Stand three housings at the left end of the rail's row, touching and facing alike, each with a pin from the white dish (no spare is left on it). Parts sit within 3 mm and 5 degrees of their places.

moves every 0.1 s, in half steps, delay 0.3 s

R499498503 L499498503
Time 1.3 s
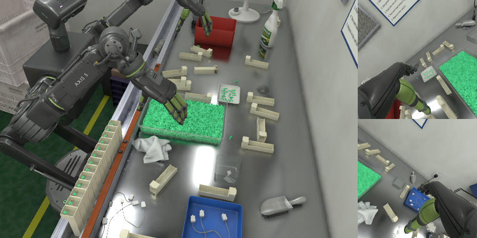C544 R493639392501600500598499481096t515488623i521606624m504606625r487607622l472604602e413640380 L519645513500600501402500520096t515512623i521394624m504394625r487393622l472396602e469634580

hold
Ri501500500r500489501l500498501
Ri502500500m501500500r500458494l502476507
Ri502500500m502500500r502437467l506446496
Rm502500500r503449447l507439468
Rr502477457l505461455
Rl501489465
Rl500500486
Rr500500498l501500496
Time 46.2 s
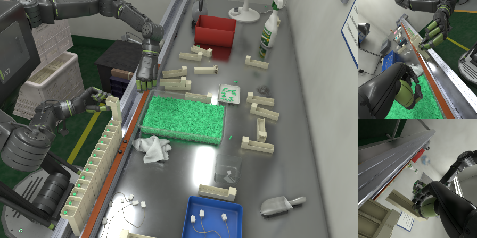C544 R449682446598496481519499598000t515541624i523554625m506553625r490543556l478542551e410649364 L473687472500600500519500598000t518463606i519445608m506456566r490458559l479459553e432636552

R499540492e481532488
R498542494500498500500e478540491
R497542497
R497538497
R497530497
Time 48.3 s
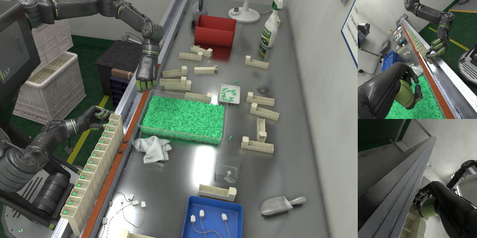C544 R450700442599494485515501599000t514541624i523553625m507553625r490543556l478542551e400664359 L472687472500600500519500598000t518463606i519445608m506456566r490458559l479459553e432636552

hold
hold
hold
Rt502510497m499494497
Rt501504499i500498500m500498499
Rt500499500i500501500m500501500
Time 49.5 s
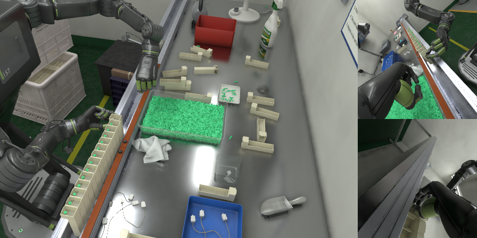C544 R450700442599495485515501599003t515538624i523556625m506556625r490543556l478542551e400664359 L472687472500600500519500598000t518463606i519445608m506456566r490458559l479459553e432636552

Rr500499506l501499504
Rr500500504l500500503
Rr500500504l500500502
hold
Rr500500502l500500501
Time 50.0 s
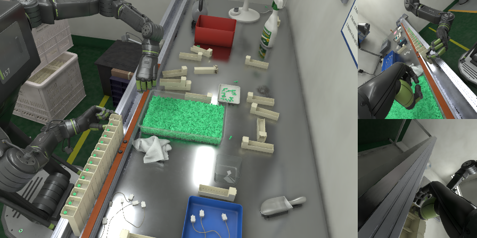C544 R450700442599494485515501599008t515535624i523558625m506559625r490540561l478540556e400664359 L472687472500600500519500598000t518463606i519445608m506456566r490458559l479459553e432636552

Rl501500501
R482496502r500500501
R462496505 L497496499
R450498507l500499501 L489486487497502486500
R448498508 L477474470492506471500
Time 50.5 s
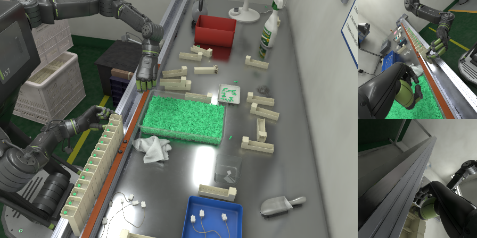C544 R450700442599494485515501599008t515535624i523559625m506559625r490540565l478540558e400664359 L472687472500600500519500598000t518463606i519445608m506456566r490458559l479459553e432636552

R453492498500502500500 L468464456489508457500
R459488480501502502500e470510475 L462458446486508443500
R464478453501502504500e456492448 L455454439484510438500
R468468428501504504500e435478425 L454456436482512436500
R472466421501504504500e428468422 L455474439481512441500
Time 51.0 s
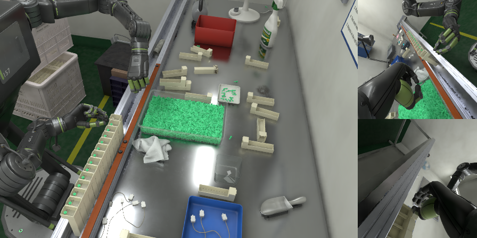C544 R438699443599495484516502599008t515535624i523559625m506559625r490540566l479539559e397669359 L469682464525597493524500597000t518463606i519445608m506456566r490458559l479459553e430635555

R475466422503504503500 L455492446481510445500e497554497
R484464429503506501500e429460438 L457508451479510448500e490598491
R500462439501508502500e434464451 L460522459478508450500e476626487
R510460445501510502500e451458462 L461532463477506453500e463630485
R527452446500512500500e469452473 L464536464478506455500
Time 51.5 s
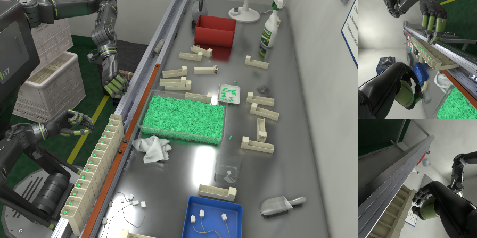C544 R430692424598499481519501598008t515535624i523559625m506559625r490540566l478539559e380662341 L458674447570566473534502594000t518463606i519445608m506456566r490458559l479459553e428638558

R545444446500516500500 L467536467480506461500
R558444454500520500500 L477534478486504473500
R568448465499524498500 L488528491495502485500
R576458486499524498500e560488521 L496518499
R578470504498524501500 L499506503499500498500
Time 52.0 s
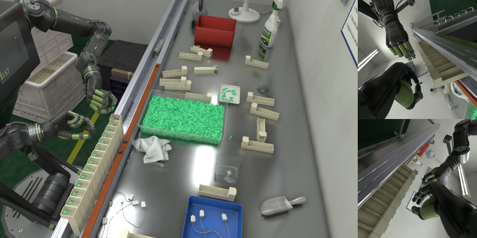C544 R437679408595501470530500595008t515535624i523559625m506559625r490540566l478539559e368650330 L449681436586528459541507591000t518463606i519445608m506456566r490458559l479459553e417670554

R566478513498522501500
R547486513500516500500
R522492509499508498500
hold
R498498501500500500500
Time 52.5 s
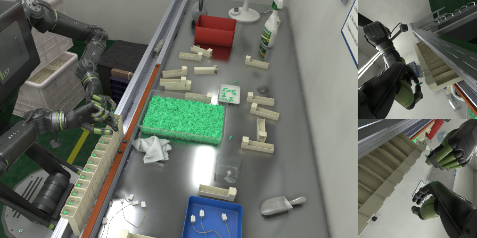C544 R456670405587500450550501587008t515535624i523559625m506559625r490540566l478539559e383647336 L448684436587524458542506591000t518463606i519445608m506456566r490458559l479459553e413676553

hold
hold
hold
hold
hold
L499498503
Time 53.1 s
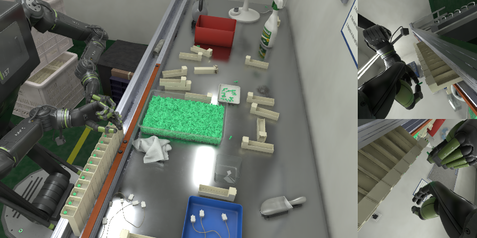C544 R458670405586500448552501586008t515535624i523559625m506559625r490540566l478539559e386648339 L448684436587524458542506591000t518463606i519445608m506456566r490458559l479459553e413676553

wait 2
L500502500501500502500
L500504500501502504500
L501504502501502504500
L503504501501500504500
hold
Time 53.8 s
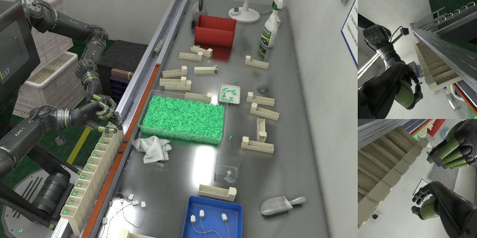C544 R458670405586500448552501586008t515535624i523559625m506559625r490540566l478539559e386648339 L448685436587525458542506591000t518463606i519445608m506456566r490458559l479459553e413676553

L498500501
hold
hold
L498502501
L498506501
L498508501
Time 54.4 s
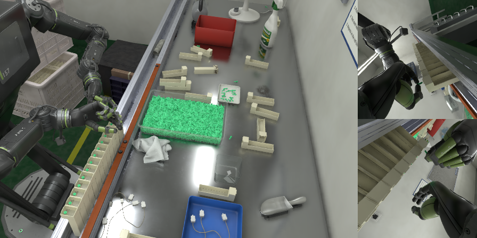C544 R458670405586500448552501586008t515535624i523559625m506559625r490540566l478539559e386648339 L449686436586527457542507590000t518463606i519445608m506456566r490458559l479459553e414675553

L498508501
hold
L498500501
hold
hold
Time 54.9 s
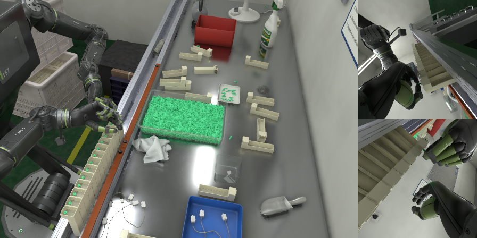C544 R458670405586500448552501586008t515535624i523559625m506559625r490540566l478539559e386648339 L449688436586527457542507590000t518463606i519445608m506456566r490458559l479459553e413676553

L498500501
L498502501
L498502501
L498502501
hold
hold
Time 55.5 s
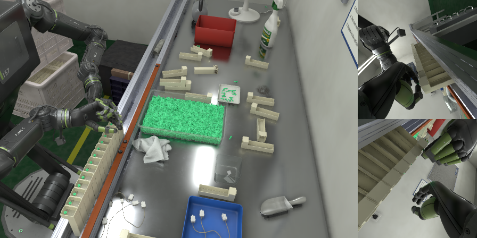C544 R458670405586500448552501586008t515535624i523559625m506559625r490540566l478539559e386648339 L449689436586527457542507590000t518463606i519445608m506456566r490458559l479459553e412676553

hold
L498500501
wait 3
Lt500499500i500501500
Lt500501500i500499500
Lt500504500i500497500
Lt500504500i500496500
hold
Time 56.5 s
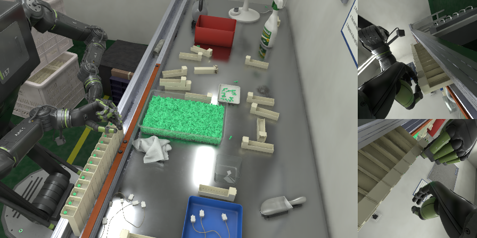C544 R458670405586500448552501586008t515535624i523559625m506559625r490540566l478539559e386648339 L449689436586527457542507590000t518463606i519445608m506456566r490458559l479459553e412677553

Lt501500500
Lt500499500i500498500
hold
hold
hold
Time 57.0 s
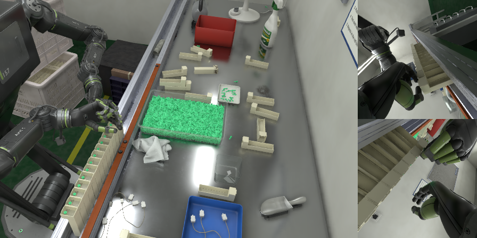C544 R458670405586500448552501586008t515535624i523559625m506559625r490540566l478539559e386648339 L449689436586527457542507590004t518467607i519441608m506456566r490458559l479459553e412677553

hold
L498494501
L498474501
R498498501501500502500 L501452502503500501500i499499500m500500502r500500501l500501501
R496494499505498515500 L512442515507498514500m500500504r500501504l500502503
R493492498513494531500 L523442528514494527500m500500506r500501505
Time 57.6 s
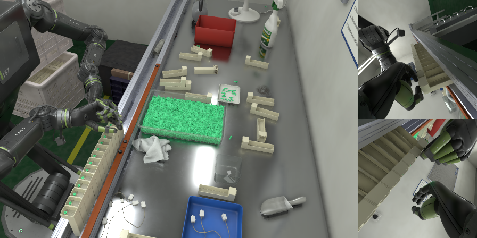C544 R458670405586500448552501586008t515535624i523559625m506559625r490540566l478539559e386648339 L449689436586527457542507590003t518466607i519440608m506456566r490458559l479459553e412677553

R494490500517492541500e486442477 L533448539520492538500m500500505r500501505l501501503
R494488500518492545500 L537456544524492544500m500500502r500500502
R494488500519492548500e483432483 L538462548523492547500m500500502r500500502l501500502
R493490498518492551500e483428487 L536470555521492548500e508436506
R495490498519492548500e484432491 L536476559517490549500l500500502e501422515
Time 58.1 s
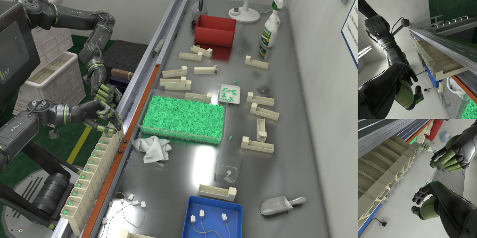C544 R458670405585521452548504588008t515535624i523559625m506559625r490540566l478539559e384641336 L454677442581546464538504592004t518466607i518439608m506457572r490460564l478461557e424657556

R495492498520492550500 L533486563516490552500e499430515
R495490498520492550500 L534488566514490550500
R497492499520492550500 L530498566512492553500
R499492498520492550500e509482507 L532498565512492551500
R499492498520492550500e517512507 L528502562513492548500
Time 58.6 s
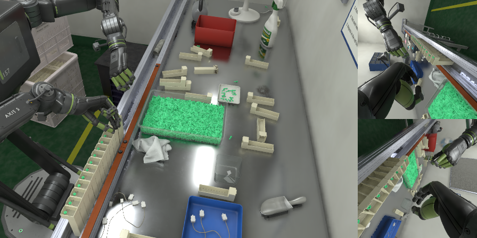C544 R457669405569564466537508592008t515535624i523559625m506559625r490540566l478539559e380622333 L464671458554583484529500596004t518466607i518439608m506457574r490460566l479461559e426633561

R497494499521490554500 L526502556511492543500
R497496499522490556500 L521500548508492535500
R497494499521490552500 L515500535507494525500
R496496501517492541500 L504500518505498513500
R496496501512494528500
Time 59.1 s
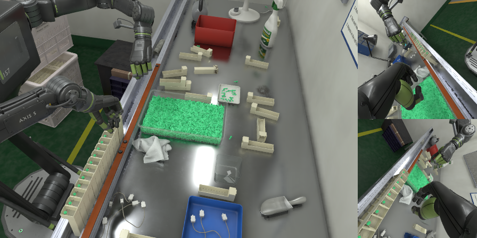C544 R456668405532594486526506596008t515535624i523559625m506559625r490540566l478539559e383619335 L472673476512599497521501598004t518466607i518439608m506457574r490460566l479461560e427631559

hold
hold
hold
hold
B502501502
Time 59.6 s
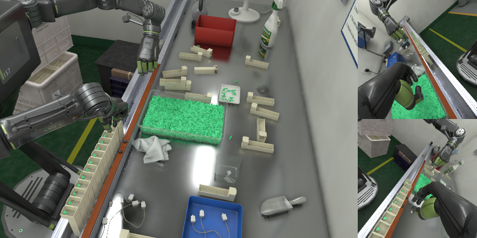C544 R454668406501600500518500598008t515535624i523559625m506559625r490540566l478539559e390622339 L473673481500600500519500598004t518466607i518439608m506457574r490460566l479461560e429631557

B508507511
L500498500 B518515525
B528524540
R508500512499500503500 B537532552
B542537560
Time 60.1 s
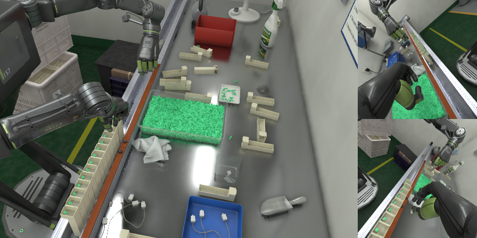C544 R456668407501600500517500599008t515535624i523559625m506559625r490540566l478539559e393622341 L474672483500600501517499599004t518466607i518439608m506457574r490460566l479461560e429631559

B545540563
B545540564
B542538561
B537533554
R492496496 B530527544
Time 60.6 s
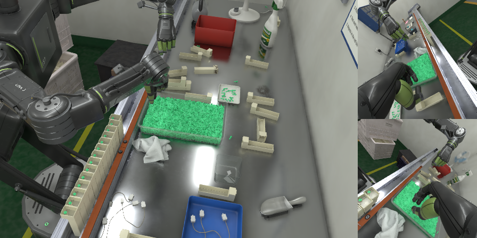C544 R488668446500600500497500600008t515535624i523559625m506559625r490540566l478539559e438622368 L490673523500600500497500600004t518466607i518439608m506457574r490460566l479461560e430631588

B522519532
B512510517
hold
hold
hold
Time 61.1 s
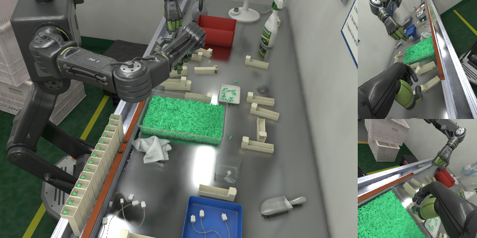C544 R508668488500600499478501598008t515535624i523559625m506559625r490540566l478539559e474622400 L496673564500600500479500598004t518466607i518439608m506457574r490460566l479461560e424631617

hold
hold
hold
hold
hold
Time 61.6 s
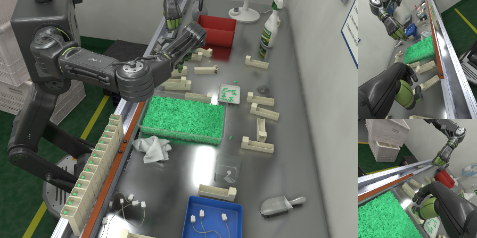C544 R508668487500600500478500598008t515535624i523559625m506559625r490540566l478539559e476622402 L495672564500600501478499598004t518466607i518439608m506457574r490460566l479461560e425631617

hold
hold
R504510522500504500500
R512524551500510500500
R517536572500514500500
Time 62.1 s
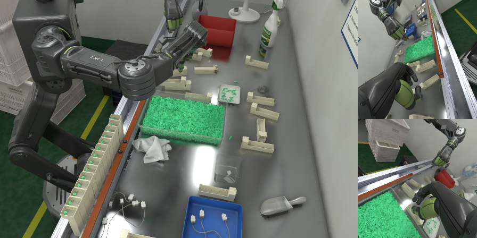C544 R508668488500600500478500598008t515535624i523559625m506559625r490540566l478539559e476622402 L496673565500600500478500598004t518466607i518439608m506457574r490460566l479461560e425631617

R519542584499518498500
R519544591499520498500e529506575
R520544593501520497500e527508582
R519546589501518497500e524518585
R517552579502516499500e518524581
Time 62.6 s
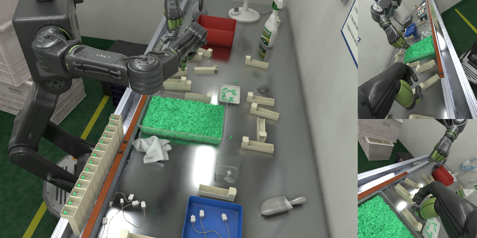C544 R512676503500600500488500599008t515535624i523559625m506559625r490540566l478539559e482624413 L496673565500600500478500598004t518466607i518439608m506457574r490460566l479461560e425631617

R514562557502512499500
R508564533501508497500
R503556514
R499544503
R497524499
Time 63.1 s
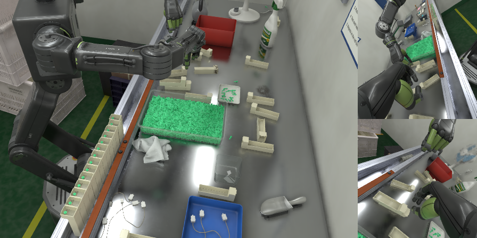C544 R517690525499600500503500600008t515535624i523559625m506559625r490540566l478539559e487629434 L496673565500600500478500598004t518466607i518439608m506457574r490460566l479461560e425631617

R499506496500502500500
hold
hold
R497496499
hold
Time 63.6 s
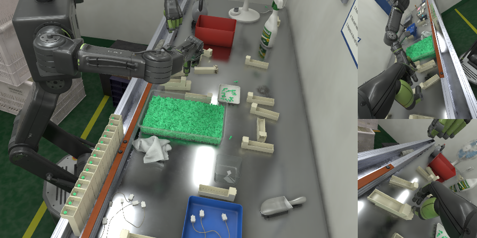C544 R518700528500600500505500600008t515535624i523559625m506559625r490540566l478539559e487635437 L496673565500600500478500598004t518466607i518439608m506457574r490460566l479461560e425631617

R484494497
R462492494500498500500e500484487
R451494492500496500500e498482484
R451500492502494499500e499492485 Le504500499
R466506493502494499500
R481508494
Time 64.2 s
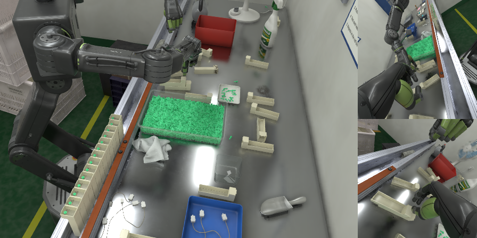C544 R514700527500600500505500600008t515535624i523559625m506559625r490540566l478539559e487633435 L496673565500600500478500598004t518466607i518439608m506457574r490460566l479461560e425631617

hold
hold
hold
R499510498
R499522498
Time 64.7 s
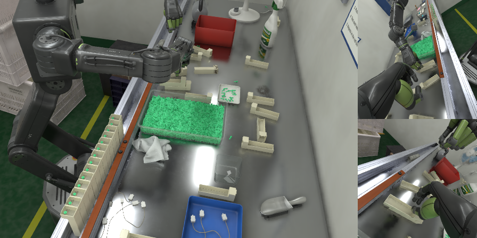C544 R507700527500600501501499600008t515535624i523559625m506559625r490540566l478539559e487632432 L496673565500600500478500598004t518466607i518439608m506457574r490460566l479461560e425631617

R497528499
R497528499
R499526496498500501500
R499522496
hold
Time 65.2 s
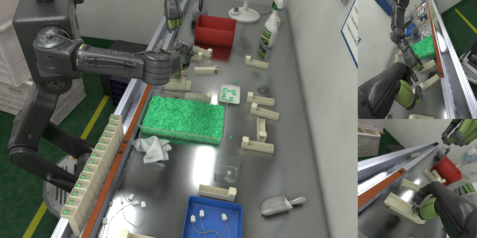C544 R507704527500600501501499600008t515535624i523559625m506559625r490540566l478539559e487635433 L496673565500600500478500598004t518466607i518439608m506457574r490460566l479461560e425631617

R497502499
hold
hold
Rt500505500i500495500m500495500
hold
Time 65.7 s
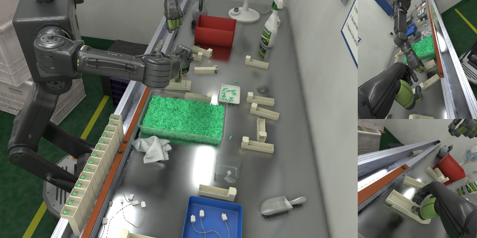C544 R507710527500600500501500600008t515535624i523559625m506559625r490540566l478539559e487638434 L496673565500600500478500598004t518466607i518439608m506457574r490460566l479461560e425631617

Rt500505500i500495500m500495500
Rt500504500i500496500
Rt501505498i500497499m500498499
Rt501510496i499496498m499496497r500500497l501501498
Rt502513494i498495497m499494496
Rt502512495r500500497l501500497
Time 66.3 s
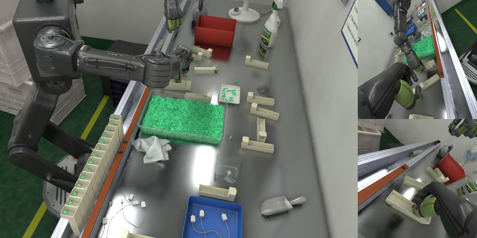C544 R507710527500600500501500600000t515539625i524554626m506554626r490540566l478539559e487638434 L496673565500600500478500598004t518466607i518439608m506457574r490460566l479461560e425631617

Ri499494498m500494498r500500497l500500498
Rt501511496l500500498
Ri499493498r500500497l500500498
R499494498
R499476498t501512496r500501497l500501498
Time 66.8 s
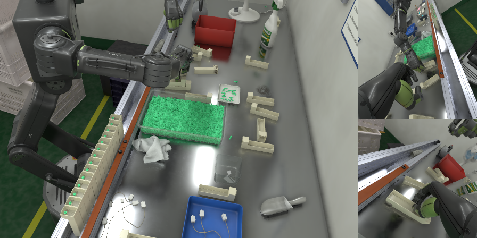C544 R507710527500600500501500600000t515541624i523554625m506553625r490540562l479539556e487638434 L496673565500600500478500598004t518466607i518439608m506457574r490460566l479461560e425631617

R499456498
R497438497r500501498l500501498e501462496
R497424497499500498500 Le504502499
R496414495501498491500r500501498l500501498e499448485
R491418486501496485500e494444477 Le505508496
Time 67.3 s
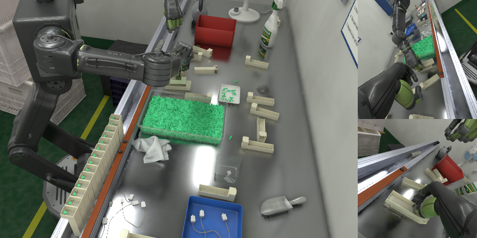C544 R507707527500600500501500600000t515540624i524553625m506553625r490541559l479540554e487635433 L496673565500600500478500598004t518466607i518439608m506457574r490460566l479461560e425631617

R491416480505494466500
R480442467504492452500r499502499
R479446465505490443500e478432455
R477462464505488443500e481468452
R477466466507486440500e488530441 L499500498
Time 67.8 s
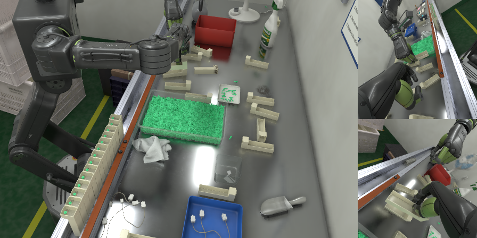C544 R507684524514599501499499600000t515541624i524553625m506553625r490542556l478542551e485620427 L496673565500600500478500598004t518466607i518439608m506457574r490460566l479461560e425631617

R480464461508486433500e486564437
R483460457509488429500
R482460460508488432500
R484466467507490440500
R489474476505492454500
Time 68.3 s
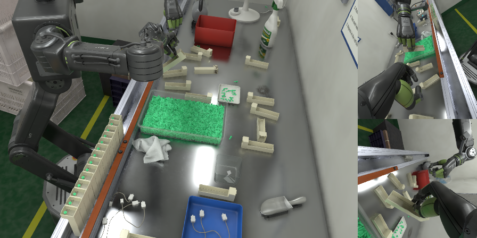C544 R503671515565575511487497599000t515541624i524553625m506553625r490543556l478542551e480618412 L496673565500600500478500598004t518466607i518439608m506457574r490460566l479461560e425631617

R495484485503494471500
R498492494502498487500
R497496499
hold
hold
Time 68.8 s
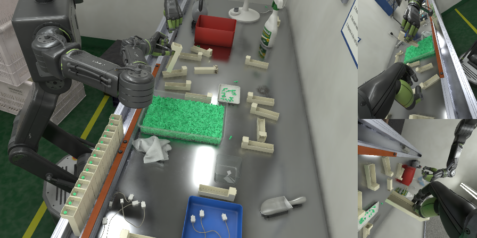C544 R501662507591535521478500598000t515541624i524553625m506553625r490543556l478542551e475628400 L496673565500600500478500598004t518466607i518439608m506457574r490460566l479461560e425631617

B502500497
B508498486
B517495471
B526493456
B533491444
